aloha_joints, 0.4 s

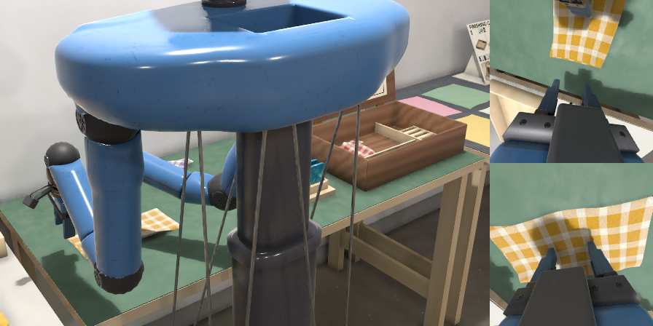R joints -32 22 84 0 -106 33, 490 40 817, 0 0 -100, -1 -100 0, 63. L joints -1 2 124 0 -110 -89, 469 207 892, 28 0 -96, -96 1 -28, 45. Torso joints 648. Base. Camera -866 615 1678, 73 -54 -42, -59 -80 -1
[-0.025, 0.029, 2.169, -0.005, -1.917, -1.561, 0.48, -0.556, 0.379, 1.472, 0.003, -1.855, 0.568, 0.67, 0.648, 0.000, 0.000, 0.000]

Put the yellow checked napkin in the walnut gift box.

[-0.024, 0.030, 2.169, -0.004, -1.917, -1.561, 0.48, -0.556, 0.377, 1.460, 0.002, -1.837, 0.567, 0.63, 0.648, 0.000, 0.000, 0.000]
